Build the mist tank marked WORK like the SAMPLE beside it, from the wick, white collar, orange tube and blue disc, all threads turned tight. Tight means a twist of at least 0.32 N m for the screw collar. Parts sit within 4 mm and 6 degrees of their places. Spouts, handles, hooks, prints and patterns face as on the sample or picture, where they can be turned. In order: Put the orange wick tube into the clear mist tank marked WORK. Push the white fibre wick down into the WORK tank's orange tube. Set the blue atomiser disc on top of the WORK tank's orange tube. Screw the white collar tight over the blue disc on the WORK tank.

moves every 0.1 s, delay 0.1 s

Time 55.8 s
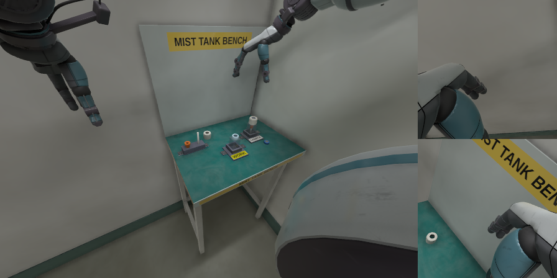C538 R546536409500600500425499567119t521486652i530630654m506630655e627457301 L424540334500600500575500433119t522514652i530370654m506370654e375507225

hold
B500501498
B501504493
B502509486
B502513478
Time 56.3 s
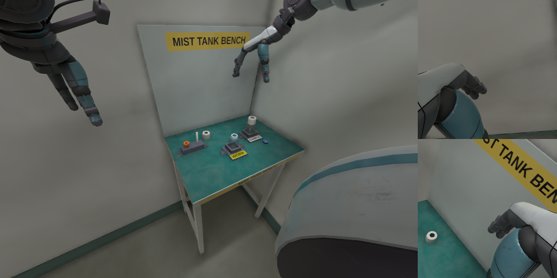C538 R546536409500600500425500567119t521486652i530630654m506630655e626457300 L424540334500600500575500433119t522514652i530370654m506370654e375507224

B503517472
B504521465
B505524459
B505527454
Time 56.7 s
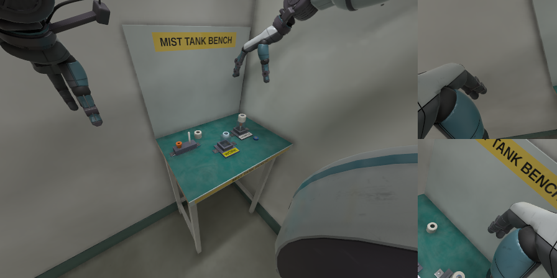C538 R547536409500600500425499567119t521486652i530630654m506630655e626457301 L424540334500600500575500433119t522514652i530370654m506370654e375507225

B506530450
B507533446
B507535442
B508536439
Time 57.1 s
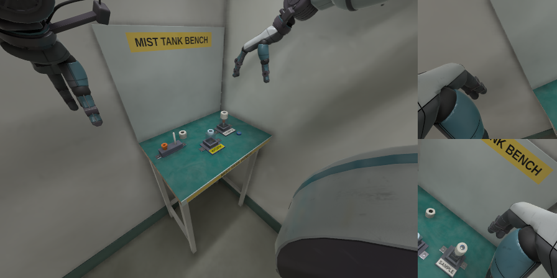C538 R547536409500600500425499567119t521486652i530630654m506630655e627458301 L424540334500600500575500434119t522514652i530370654m506370654e375507225

B508537437
B508537437
B508537437
B508537438
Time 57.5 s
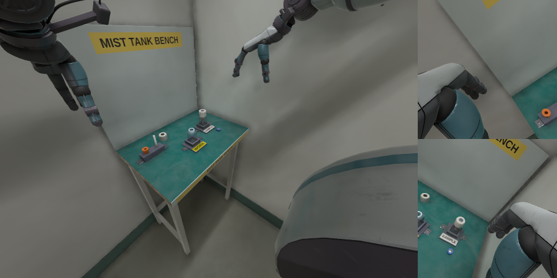C538 R546536409499600500425499567119t521486652i530630654m506630655e627458301 L424540334500600500575500434119t522514652i530370654m506370654e375507225

B508537439
B508535441
B507533444
B506530449
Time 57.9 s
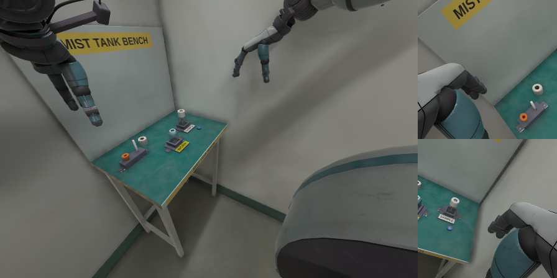C538 R547536409499600501425499567119t521486652i530630654m506630655e627458301 L424540334500600500575500434119t522514652i530370654m506370654e376507225

B506528454
B505525458
B504521464
B503517471
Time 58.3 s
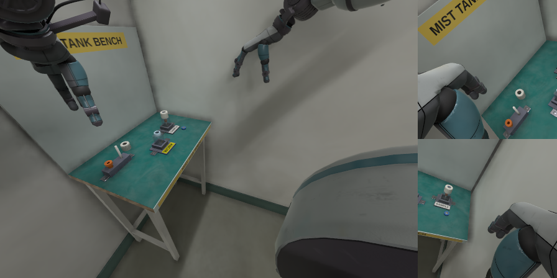C538 R547536409500600501425499567119t521486652i530630654m506630655e627458301 L424540334500600500575500434119t522514652i530370654m506370654e376507225

B502514477
B502510484
B501505491
hold
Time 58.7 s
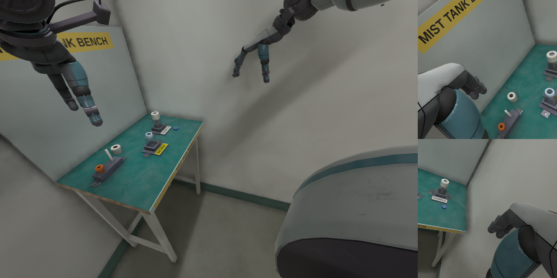C538 R547536409500600501425499567119t521486652i530630654m506630655e627458301 L424540334500600500575500434119t522514652i530370654m506370654e376507225

hold
hold
hold
hold
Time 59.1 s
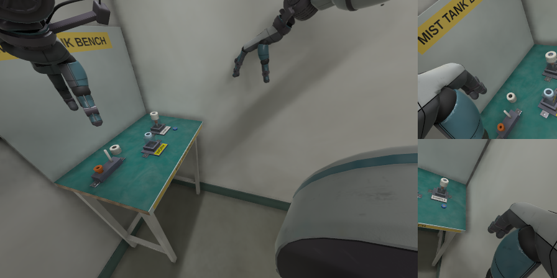C538 R546536409500600500425499567119t521486652i530630654m506630655e626457300 L424540334500600500575500434119t522514652i530370654m506370654e375507225

L494510501t500499500i500501500m500501500
L488522502500499500500t500496501i500504501m500505500
L482534503500498500500t500492501i500508501m500508500
L478541504500498500500t500490501i500510501m500511500e492522494
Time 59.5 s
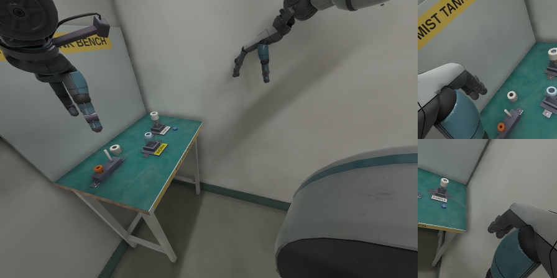C538 R546536409500600500425499567119t521486652i530630654m506630655e626457301 L420547335500600500575500434118t522511652i530373654m506373654e374510224

L476545504500498500500t500489500i500511500m500511500e492523492
L477541504501498500500t500489500i500510500m500511500e492522491
L482533502t499489500i500510500m500511500
L488522502500499500500t500489500i500510500m500511500
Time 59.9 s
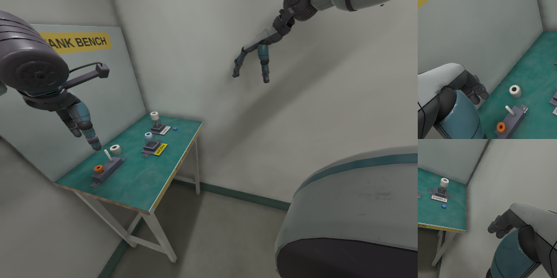C538 R546536409500600500425499567119t521486652i530630654m506630655e627458301 L410566337500600500577500436087t522496653i530389655m506388654e370522220

L494512501t500489500i500511500m500511500
Lt500489500i500511500m500511500
Lt500490500i500511500m500511500
Lt500490500i500511500m500511500
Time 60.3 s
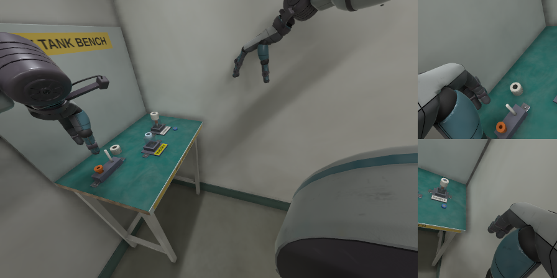C538 R546536409500600500425499567119t521486652i530630654m506630655e626458301 L408569337500600500578500437060t521483653i530402655m506402655e370524220

Lt500491500i500511500m500511500
Lt500491500i500506500m500505500
Lt500497500i500505500m500505500
Lt500497500
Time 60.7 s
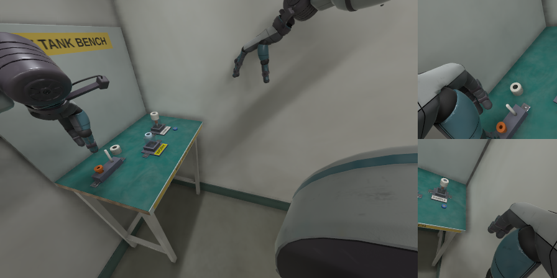C538 R546536409500600500425500567119t521486652i530630654m506630655e627457301 L408569337500600500578500437041t521473653i530412655m506411654e370524220

Lt500501500m500501500
L499502500m500501500
L497509500t500497500
L494519501t500493499i500504499m500502499
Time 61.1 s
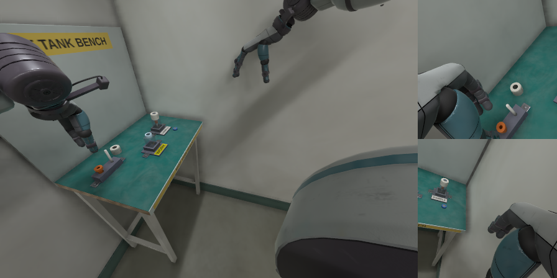C538 R546536409500600500425499567119t521486652i530630654m506630655e626458301 L408571337500600500578500437039t521473653i530414655m506413654e369525220

L491527501t500499500i500500499m500501500e497512496
L490532501t500499500i500499500
L490532501
L491530501
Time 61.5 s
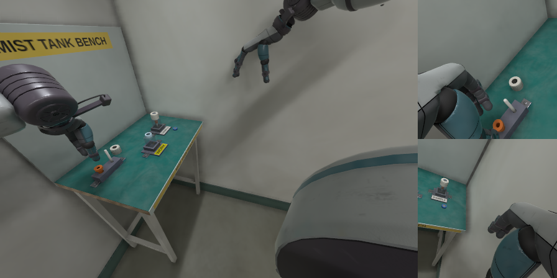C538 R546536409500600500425499567119t521486652i530630654m506630655e627457301 L404584337500600500578499437036t521470653i530414655m506414654e368531219

L492523501
L495515501e499505498
L498507500
hold
